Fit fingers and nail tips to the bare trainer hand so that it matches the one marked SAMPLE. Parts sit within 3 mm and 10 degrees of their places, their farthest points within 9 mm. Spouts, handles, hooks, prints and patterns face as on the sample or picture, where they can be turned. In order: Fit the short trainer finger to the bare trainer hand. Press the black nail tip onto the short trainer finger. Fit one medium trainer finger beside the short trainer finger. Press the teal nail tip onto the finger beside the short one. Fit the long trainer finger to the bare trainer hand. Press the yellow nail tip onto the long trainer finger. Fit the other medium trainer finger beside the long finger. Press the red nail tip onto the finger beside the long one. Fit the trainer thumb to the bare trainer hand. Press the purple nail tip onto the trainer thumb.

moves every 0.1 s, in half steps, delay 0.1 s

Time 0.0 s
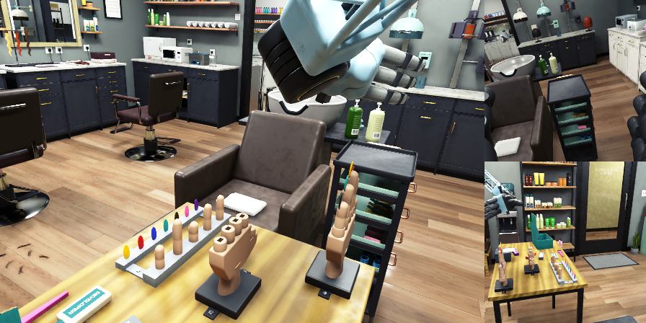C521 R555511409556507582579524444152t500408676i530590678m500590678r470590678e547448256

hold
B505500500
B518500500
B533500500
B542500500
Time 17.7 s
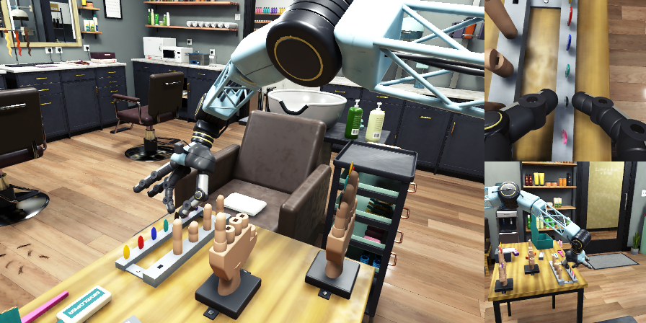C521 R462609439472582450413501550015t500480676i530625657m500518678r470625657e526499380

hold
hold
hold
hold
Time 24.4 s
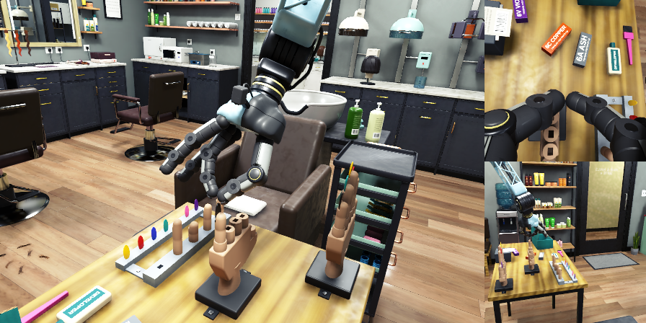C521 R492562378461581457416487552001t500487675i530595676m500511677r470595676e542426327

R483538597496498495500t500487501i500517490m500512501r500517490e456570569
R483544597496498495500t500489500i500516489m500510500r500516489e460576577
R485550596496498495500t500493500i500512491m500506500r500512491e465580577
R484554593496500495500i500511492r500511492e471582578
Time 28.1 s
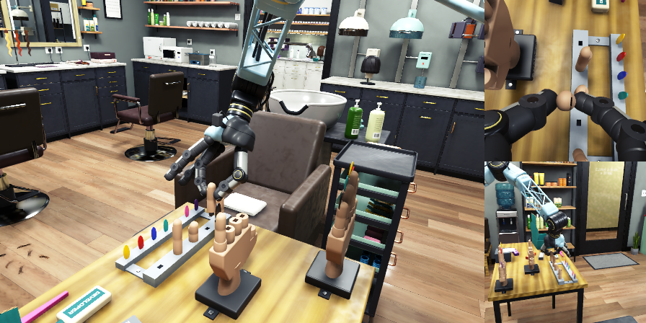C521 R487582418471582451414499550015t500480675i530604672m500518677r470604672e527459358

R523436416i500495502r500495502e521424429
R524440413i500495502r500495502e525426430
R524444413e529430431
R523450416e531436435
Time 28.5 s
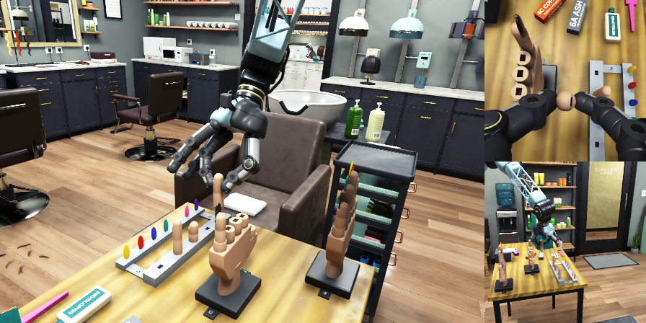C521 R492569400471582451414499550015t500480675i530597675m500518677r470597675e532442343

R522460420e530444441
R518482434e522462456
R512504450e510482472
R505518475e497500490
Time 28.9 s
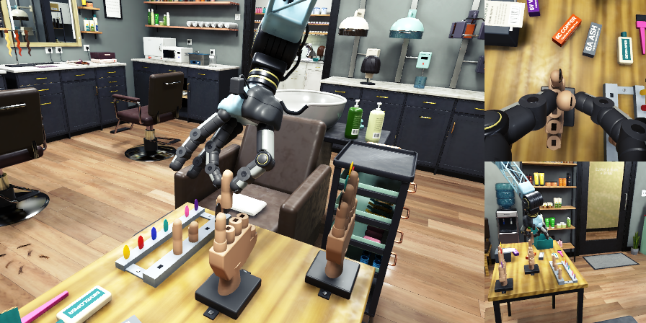C521 R496560383471582451413499550015t500480675i530595676m500518677r470595676e538430330

R502522493e490510503
R502516499
hold
R500500500
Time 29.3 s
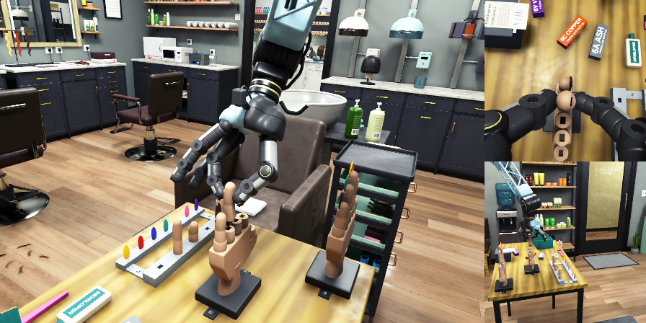C521 R497564379472582450413500550015t500480675i530595676m500518677r470595676e537431329

hold
hold
hold
R502502499501500502500
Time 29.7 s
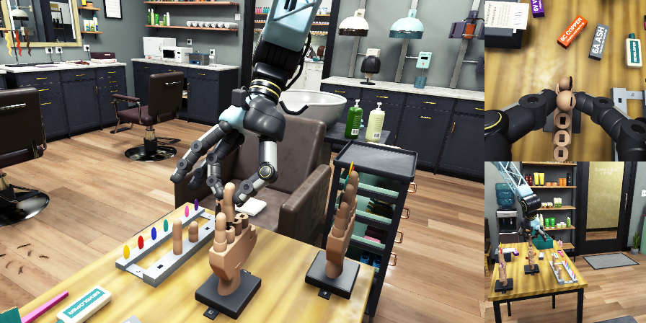C521 R497564379472582450413500550015t500480675i530595676m500518677r470595676e537431329

R499506498502498506500
R499508498504498505500
R502510499
R502510499
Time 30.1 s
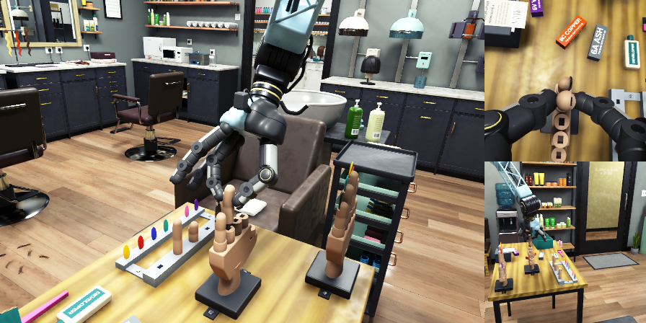C521 R497566379470582451413497549015t500480675i530595676m500518677r470595676e537431330

R500512500
R500514500
R498516501
R498518499
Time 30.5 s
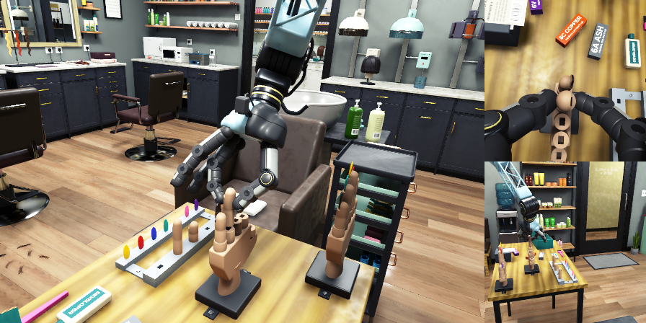C521 R497567379470582451413497549014t500480675i530595676m500518677r470595676e537431330

R499520498
R499524498
R499526498
R498528499
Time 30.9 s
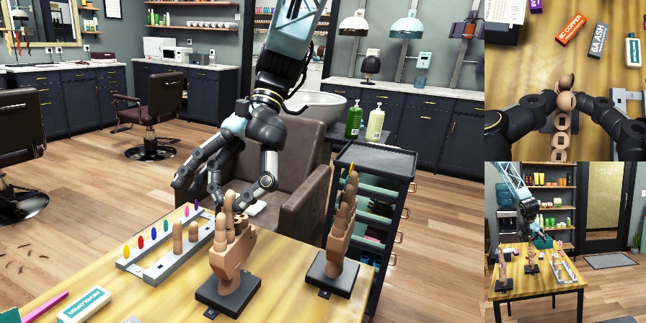C521 R497568379469582451413497549014t500481675i530595676m500518677r470595676e536432331

R497528497e484520501
R499524496
R498500501
R498500501
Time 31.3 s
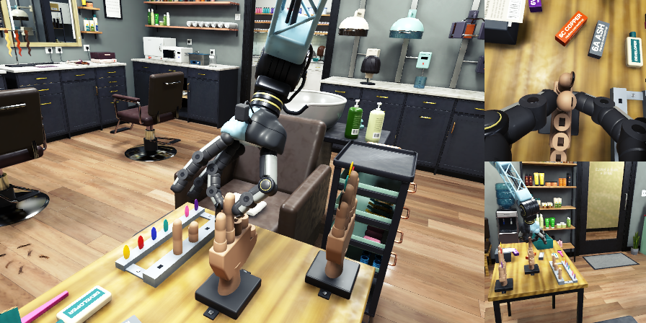C521 R497570379469582451413496549014t500481675i530595676m500518677r470595676e535434331

hold
hold
hold
hold
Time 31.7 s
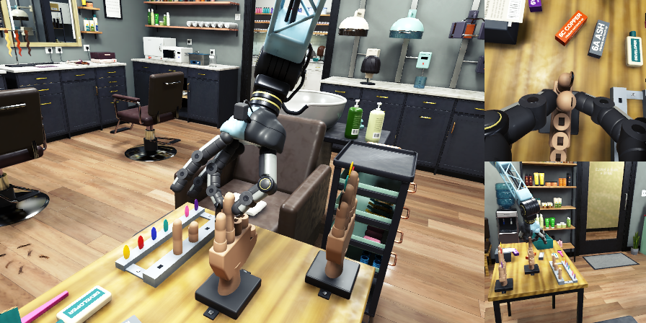C521 R497570379470582451413497549014t500480675i530595676m500518677r470595676e535433331

R499500498t500511496m500482493
R499498498t500501500m500498500
Rt500499500m500501500
R499496498
R499480498t500499499m500500499
R502460499
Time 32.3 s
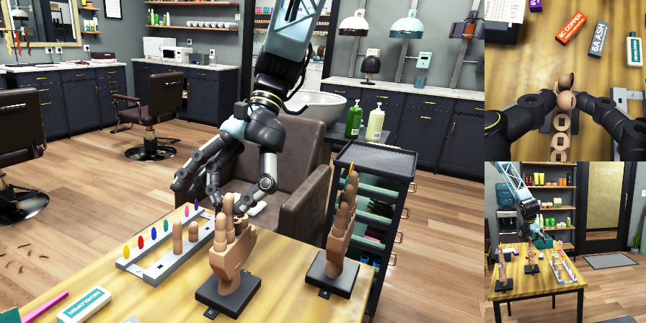C521 R497569379470582451413497549019t500478675i530595676m500521678r470595676e536433331

R502450499t500497500m500503500
R500452500t500496500i500502499m500503500r500502499
R500472500i500514492m500504501r500515492
R500490500t500497501i500517491r500517491
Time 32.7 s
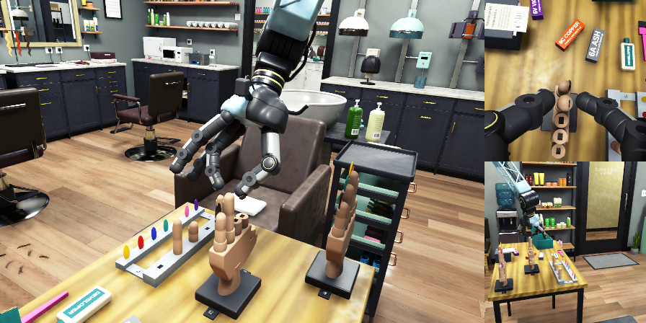C521 R497559379470582452413497549024t500476675i530596675m500523677r470596675e541427328

Rt500498501i500516490r500516490
Ri500514490r500515489
R499498502t500501500i500514489m500499500r500514489
R491490511t500505500m500496500
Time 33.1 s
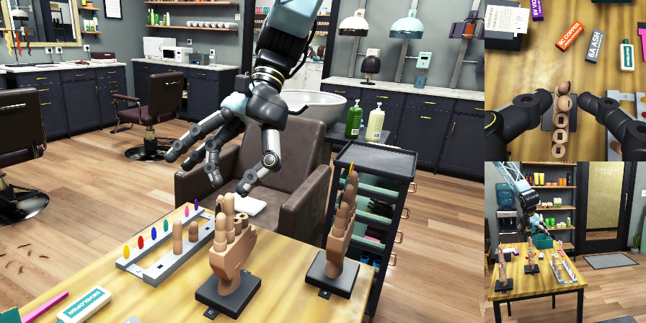C521 R497559379470582451413497549027t500473676i530616663m500524678r470617663e541426328

R482486524
R467500543t500505500m500496500e476530524
R453518560t500502499i500500501m500496499r500500501e461550539
R443534569t500508497i500495504m500488496r500495505e455564551
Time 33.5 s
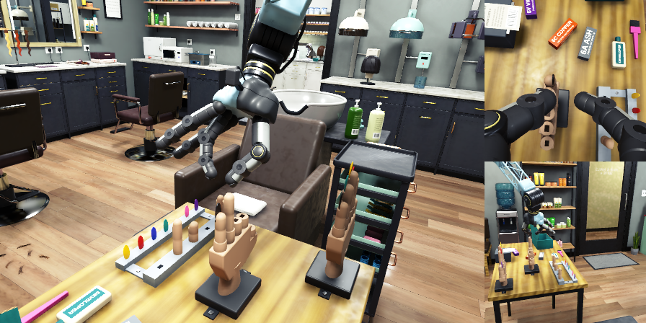C521 R492558386470582451413497549018t500478676i530624657m500520678r470625657e540429331

R443542573t500501500i500501500m500499500r500499500e456572557
R443550573500502500500t500504499i500499501m500495499r500499501e459578560
R442554572t500498501i500503498m500505502r500503497e464580561
R444558571500502500500t500498501e468582562
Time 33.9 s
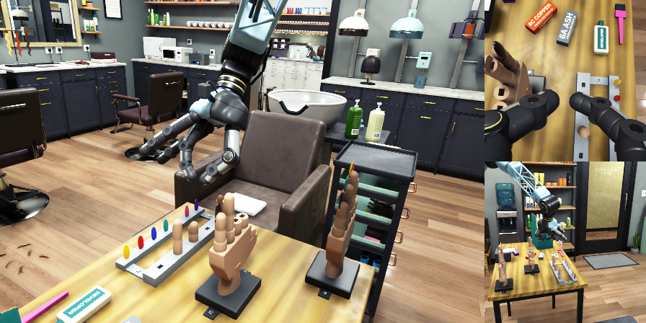C521 R479567401471582450413499548010t500482675i530624658m500514676r470623658e530444342

R447560568500502500500t500498501e473584562
R449564565r500503497e479584563
R449568565500504500500r500503497e483588561
R452570562e487594560
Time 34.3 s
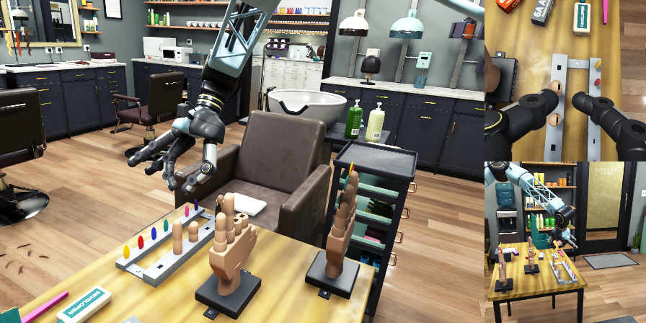C521 R468580416472582450413500549015t500480675i530625657m500518678r470621660e524462356

R455574557r500505496e492594559
R460578549e497590553
R470576540r500504496e500580542
R482570524501502502500r500501499e500566529
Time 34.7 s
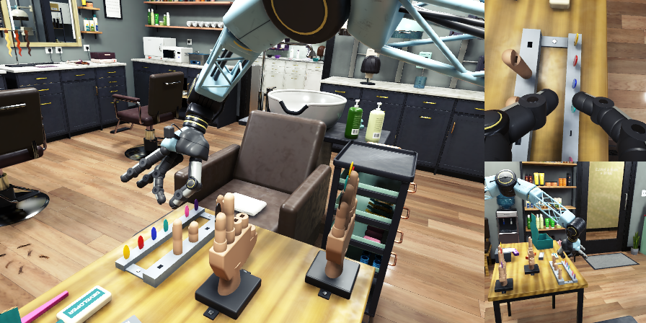C521 R459596427472582450413501549015t500480675i530625657m500518678r470625657e522483368

R492560509
R497544503
R500530500
R500516500
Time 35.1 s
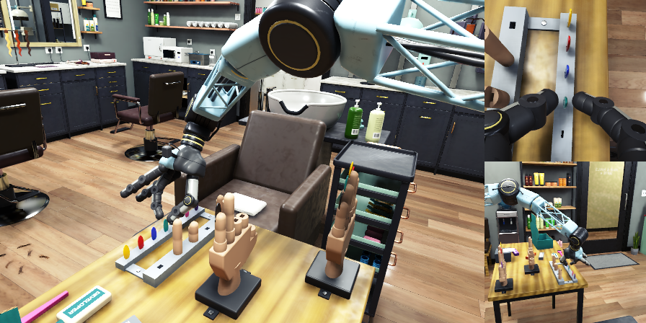C521 R457608430472582450413501550015t500480675i530625657m500518678r470625657e522495374

hold
hold
hold
Rt500501500m500499500
Rt500504500m500496500
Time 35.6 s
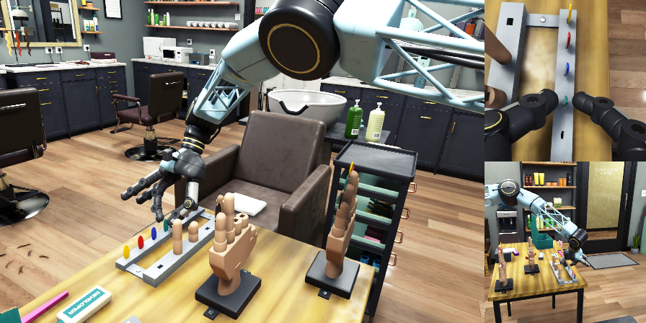C521 R457609430471582450413500550015t500480675i530625657m500518678r470625657e522496374

R500500500
Rt500504500m500496500
Rt500504500m500496500
Rt500504500m500496500
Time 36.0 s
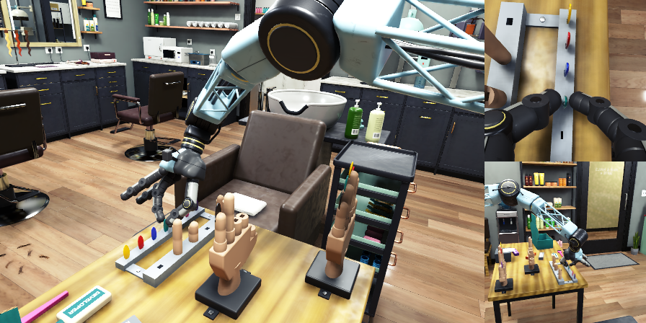C521 R457609430471582450413500550007t500484675i530625657m500514678r470625657e522496374

Rt500504500m500496500
Rt500504500m500496500
Rt500504500m500496500
Rt500503498m500494497r500499501
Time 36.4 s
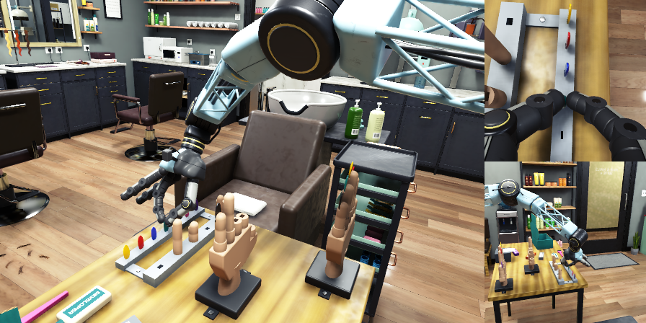C521 R457609430471582450413500550000t500487676i530625657m500511678r470625657e522496374

Rt500510495i500496503m500482491r500495505
Rt500518490i500492506m500471483r500493506
R500498500t500519490i500493506m500470483r500492507
R502486499t500519490i500492506r500490507
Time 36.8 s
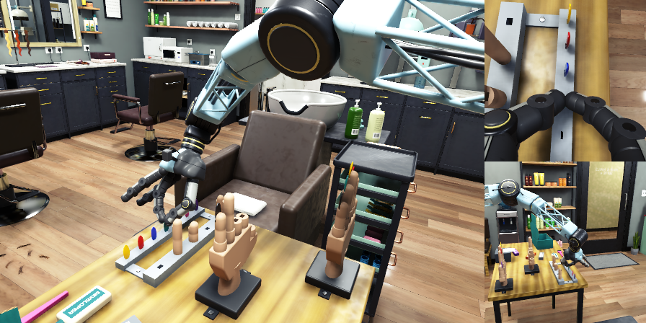C521 R457609430471582450413500550000t500489675i530619661m500509677r470619662e522496374

R503468497i500492506r500493505
R511448486i500492506r500494504e497454476
R519434473t500518491i500492505r500492505e494434460
R528422460502500501500i500492505
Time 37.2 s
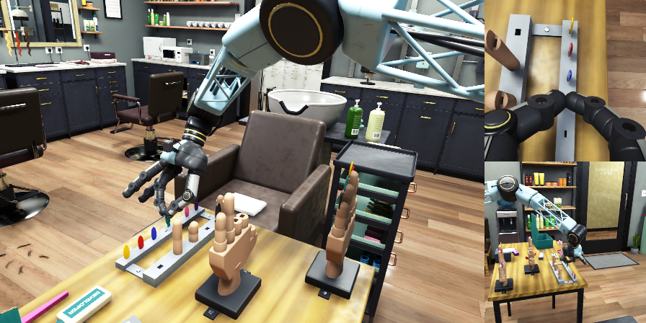C521 R458601428471582450414500550000t500489674i530611668m500509677r470610669e522490372

R537416449503502503500i500492505r500494504
R545418443501502504500i500492504r500495503
R546420438501500504500e516398435
R546422438503500503500i500496502r500499500e519402432
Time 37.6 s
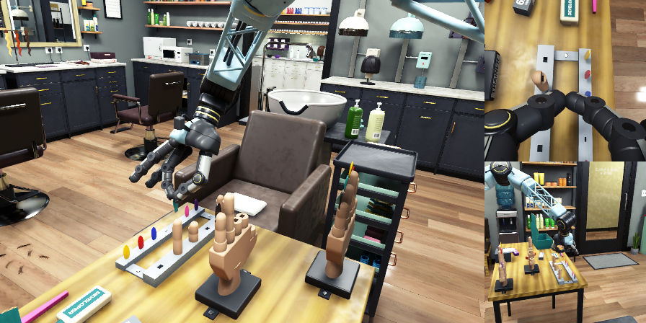C521 R467584417467582452415496552000t500489674i530601674m500509677r470602673e523468360

R548424436503502503500i500496502r500499500e526404434
R551424433502502506500e535404435
R551428435501500504500i500497501r500497501e541408436
R551430433503500503500i500498501r500496502e548412438
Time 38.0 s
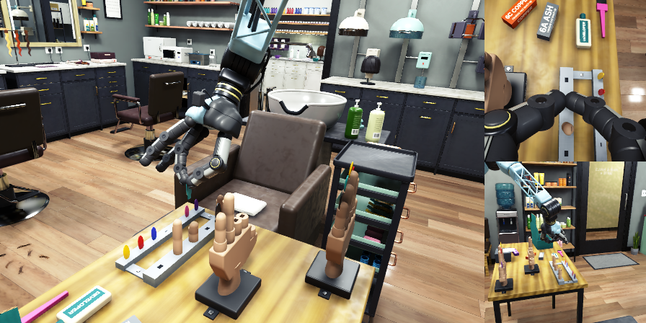C521 R477568403463581455416491553000t500489674i530596676m500509677r470601674e529447345

R552434430503500503500e553416438
R553438432501500502500r500496502e554424442
R552448436500500500500e552434449
R545470447
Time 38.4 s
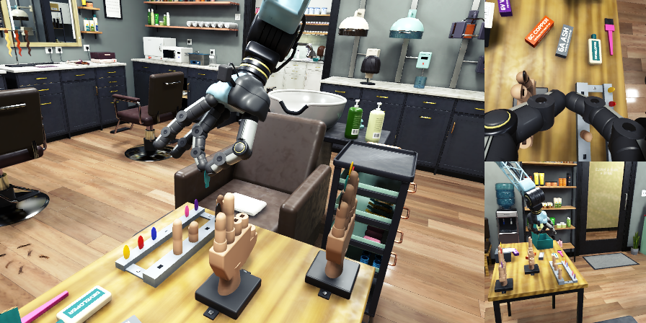C521 R488554388460581457417487554000t500489674i530595677m500509677r470596676e540428332

R536492458
R524510476
R514520490
R505516496
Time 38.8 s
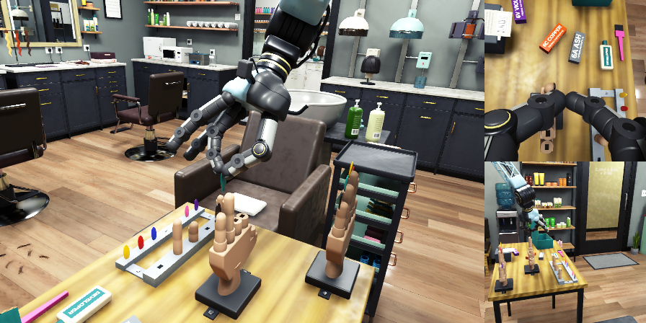C521 R495553381460581458417487554000t500489674i530595677m500509677r470595676e547421326

hold
hold
hold
hold
R504502499
